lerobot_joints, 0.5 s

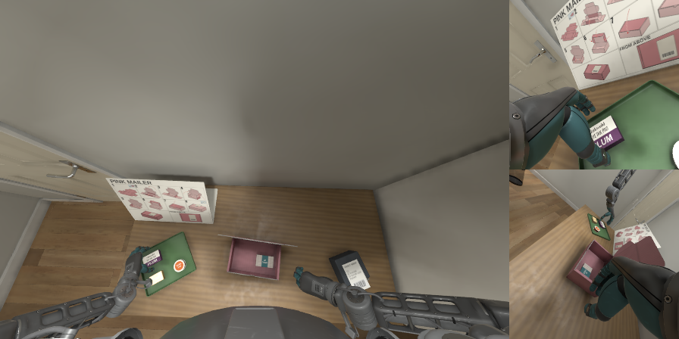R joints 18 79 -111 136 -33 -30 36, 60 -203 174, 12 -10 -99, 19 98 -8, 25, tips 15 27 124, 20 67 125, 4 67 125, -13 68 122. L joints -27 76 -63 99 -50 -49 155, 113 496 54, 1 0 -100, -88 -48 -1, 81, tips 15 1 124, 21 -95 126, 4 -95 125, -13 -95 122. Torso joints 712. Base. Head 0 69. Camera 216 0 950, 36 0 -93, 0 -100 0
{"right_j1.pos": 18.3, "right_j2.pos": 79.4, "right_j3.pos": -110.6, "right_j4.pos": 136.1, "right_j5.pos": -33.2, "right_j6.pos": -29.7, "right_j7.pos": 36.2, "right_grip.pos": 26, "right_thumb_x.pos": 15.4, "right_thumb_y.pos": 26.7, "right_thumb_z.pos": 124.2, "right_index_x.pos": 20.4, "right_index_y.pos": 66.8, "right_index_z.pos": 125.5, "right_middle_x.pos": 4.1, "right_middle_y.pos": 66.8, "right_middle_z.pos": 125.3, "right_ring_x.pos": -12.6, "right_ring_y.pos": 67.6, "right_ring_z.pos": 121.6, "left_j1.pos": -26.8, "left_j2.pos": 76.3, "left_j3.pos": -63.3, "left_j4.pos": 98.7, "left_j5.pos": -49.7, "left_j6.pos": -49.2, "left_j7.pos": 155.4, "left_grip.pos": 84, "left_thumb_x.pos": 14.7, "left_thumb_y.pos": 1.2, "left_thumb_z.pos": 124.3, "left_index_x.pos": 21.2, "left_index_y.pos": -94.9, "left_index_z.pos": 125.7, "left_middle_x.pos": 4.4, "left_middle_y.pos": -94.8, "left_middle_z.pos": 125.2, "left_ring_x.pos": -12.5, "left_ring_y.pos": -95.1, "left_ring_z.pos": 121.9, "t1.pos": 711.8, "forward.pos": 0.0, "left.pos": 0.0, "turn_left.pos": 0.0, "pan.pos": -0.1, "tilt.pos": 68.7}

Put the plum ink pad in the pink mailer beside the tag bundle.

{"right_j1.pos": 18.3, "right_j2.pos": 79.3, "right_j3.pos": -110.6, "right_j4.pos": 136.1, "right_j5.pos": -33.2, "right_j6.pos": -29.7, "right_j7.pos": 36.2, "right_grip.pos": 26, "right_thumb_x.pos": 15.3, "right_thumb_y.pos": 26.7, "right_thumb_z.pos": 124.2, "right_index_x.pos": 20.4, "right_index_y.pos": 65.9, "right_index_z.pos": 124.7, "right_middle_x.pos": 4.1, "right_middle_y.pos": 67.0, "right_middle_z.pos": 125.3, "right_ring_x.pos": -12.6, "right_ring_y.pos": 67.7, "right_ring_z.pos": 121.6, "left_j1.pos": -25.4, "left_j2.pos": 71.2, "left_j3.pos": -63.2, "left_j4.pos": 91.3, "left_j5.pos": -54.8, "left_j6.pos": -45.6, "left_j7.pos": 156.0, "left_grip.pos": 70, "left_thumb_x.pos": 14.8, "left_thumb_y.pos": -7.2, "left_thumb_z.pos": 124.3, "left_index_x.pos": 21.2, "left_index_y.pos": -88.9, "left_index_z.pos": 125.7, "left_middle_x.pos": 4.4, "left_middle_y.pos": -86.2, "left_middle_z.pos": 125.2, "left_ring_x.pos": -12.5, "left_ring_y.pos": -88.2, "left_ring_z.pos": 121.9, "t1.pos": 711.8, "forward.pos": 0.0, "left.pos": 0.2, "turn_left.pos": 0.0, "pan.pos": 0.0, "tilt.pos": 68.7}
